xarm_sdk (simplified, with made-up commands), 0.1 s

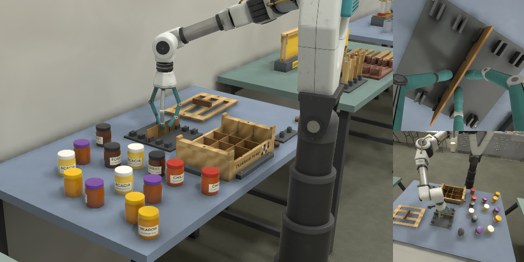R 604 -349 47, 0 0 -100, -98 22 0, 23, tips 0 -18 200, 16 9 199, -16 9 200. Base. Camera -217 1395 800, 34 -86 -37, -92 -38 3
arm.set_servo_cartesian([603.5, -349.4, 46.7, 179.9, 0.1, -102.7])
arm.set_gripper_position(113)
arm.move_thumb(0.0, -17.9, 199.8)
arm.move_index(15.7, 9.4, 199.4)
arm.move_middle(-15.6, 9.1, 199.8)
base.move(0.0, 0.0, 0.0)

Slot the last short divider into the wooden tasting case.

arm.set_servo_cartesian([603.6, -349.0, 46.5, 179.9, 0.1, -102.7])
arm.set_gripper_position(81)
arm.move_thumb(0.0, -11.9, 199.8)
arm.move_index(11.7, 6.3, 199.4)
arm.move_middle(-10.6, 6.1, 199.8)
base.move(0.0, -0.1, 0.0)
